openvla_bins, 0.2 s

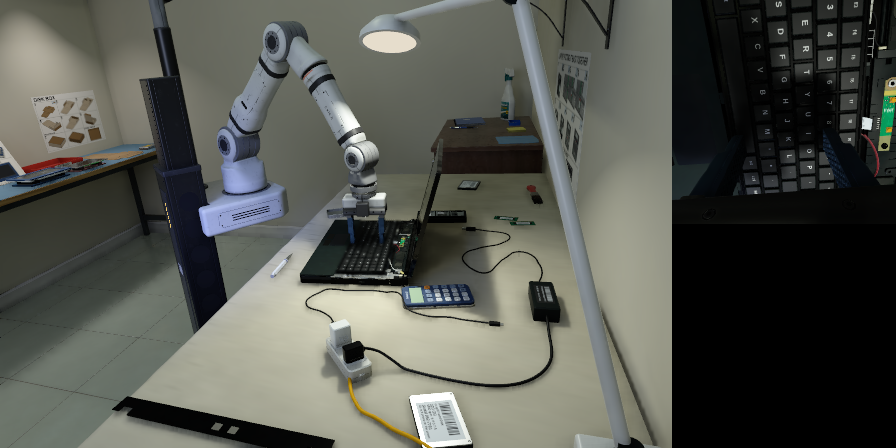R 85 38 1203, 9 93 35, 97 -1 -23, 68. Base. Camera 505, -9 -93 -35

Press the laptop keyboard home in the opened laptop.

128 128 128 128 128 128 158 128 128 128
